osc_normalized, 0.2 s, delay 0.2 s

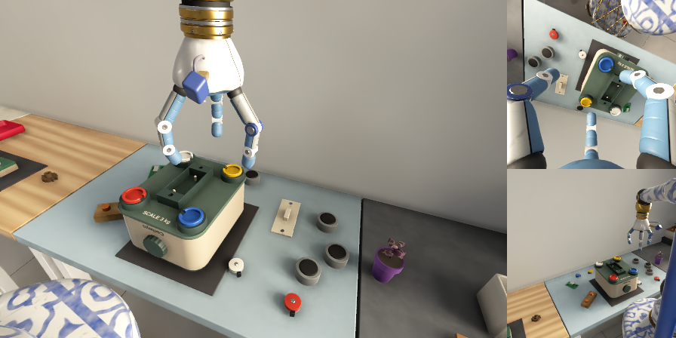R 395 -52 301, 0 1 -100, -1 100 1, 98, tips 0 -61 147, 48 28 147, -48 28 147. Base. Camera 133 -267 495, 72 39 -57, 51 -86 5

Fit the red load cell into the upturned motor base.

[0.001, -0.142, -0.052, -0.012, 0.005, 0.015, 0.06, 0.000, 0.034, 0.000, -0.034, -0.020, 0.000, 0.035, -0.022, 0.000, 0.000, 0.000, 0.000]
